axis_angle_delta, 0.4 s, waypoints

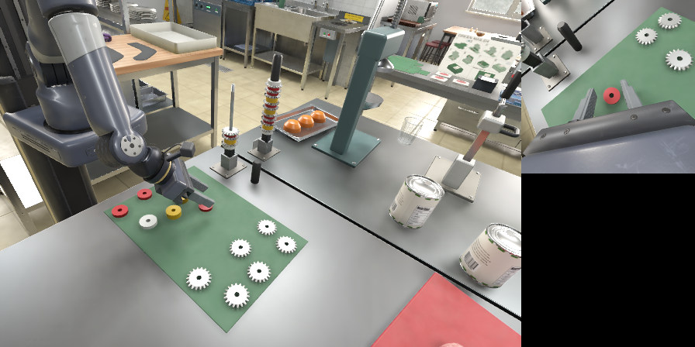R 542 -14 42, 43 56 -71, 79 -61 0, 47. Base. Camera 859 -420 512, -32 73 -61, 87 48 11

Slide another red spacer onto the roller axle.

position: 0.0 0.1 -2.5
base: 0.0 0.0 0.0
